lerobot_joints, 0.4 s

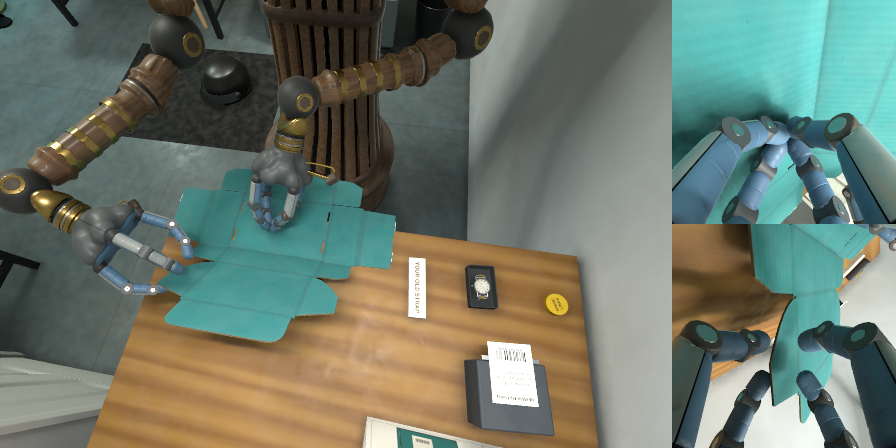R joints -9 27 31 73 50 -99 -88, 769 -128 910, 23 86 -45, 12 43 89, 46, tips 0 -33 178, 33 0 178, 0 33 179, -33 0 179. L joints 72 24 -121 112 -8 -64 -80, 610 9 820, 67 -18 -72, 60 70 39, 7, tips 0 16 180, 7 2 175, -3 -11 177, -15 1 180. Torso joints 442. Base. Camera 881 234 1531, -38 -10 -92, -17 98 -4
{"right_j1.pos": -8.5, "right_j2.pos": 26.8, "right_j3.pos": 31.5, "right_j4.pos": 72.7, "right_j5.pos": 50.0, "right_j6.pos": -98.6, "right_j7.pos": -87.6, "right_grip.pos": 24, "right_thumb_x.pos": 0.0, "right_thumb_y.pos": -32.6, "right_thumb_z.pos": 178.4, "right_index_x.pos": 32.8, "right_index_y.pos": -0.2, "right_index_z.pos": 178.4, "right_middle_x.pos": 0.0, "right_middle_y.pos": 33.0, "right_middle_z.pos": 178.8, "right_ring_x.pos": -32.9, "right_ring_y.pos": 0.2, "right_ring_z.pos": 178.8, "left_j1.pos": 72.2, "left_j2.pos": 24.1, "left_j3.pos": -120.8, "left_j4.pos": 111.7, "left_j5.pos": -8.5, "left_j6.pos": -64.4, "left_j7.pos": -80.3, "left_grip.pos": 4, "left_thumb_x.pos": 0.0, "left_thumb_y.pos": 16.0, "left_thumb_z.pos": 179.7, "left_index_x.pos": 7.4, "left_index_y.pos": 1.7, "left_index_z.pos": 175.5, "left_middle_x.pos": -2.9, "left_middle_y.pos": -10.8, "left_middle_z.pos": 177.3, "left_ring_x.pos": -15.1, "left_ring_y.pos": 1.3, "left_ring_z.pos": 179.5, "t1.pos": 441.7, "forward.pos": 0.0, "left.pos": 0.0, "turn_left.pos": 0.0}

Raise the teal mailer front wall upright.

{"right_j1.pos": -13.6, "right_j2.pos": 22.6, "right_j3.pos": 31.3, "right_j4.pos": 78.9, "right_j5.pos": 53.3, "right_j6.pos": -98.0, "right_j7.pos": -96.6, "right_grip.pos": 24, "right_thumb_x.pos": 0.0, "right_thumb_y.pos": -32.4, "right_thumb_z.pos": 179.0, "right_index_x.pos": 33.1, "right_index_y.pos": -0.2, "right_index_z.pos": 178.5, "right_middle_x.pos": 0.0, "right_middle_y.pos": 32.9, "right_middle_z.pos": 178.5, "right_ring_x.pos": -32.6, "right_ring_y.pos": 0.2, "right_ring_z.pos": 178.3, "left_j1.pos": 71.9, "left_j2.pos": 23.8, "left_j3.pos": -120.4, "left_j4.pos": 110.0, "left_j5.pos": -8.6, "left_j6.pos": -63.3, "left_j7.pos": -80.3, "left_grip.pos": 9, "left_thumb_x.pos": 0.0, "left_thumb_y.pos": 14.3, "left_thumb_z.pos": 178.7, "left_index_x.pos": 34.6, "left_index_y.pos": -8.6, "left_index_z.pos": 186.6, "left_middle_x.pos": 9.3, "left_middle_y.pos": -23.1, "left_middle_z.pos": 182.4, "left_ring_x.pos": -13.3, "left_ring_y.pos": 0.9, "left_ring_z.pos": 178.8, "t1.pos": 440.8, "forward.pos": 0.0, "left.pos": 0.0, "turn_left.pos": 0.0}
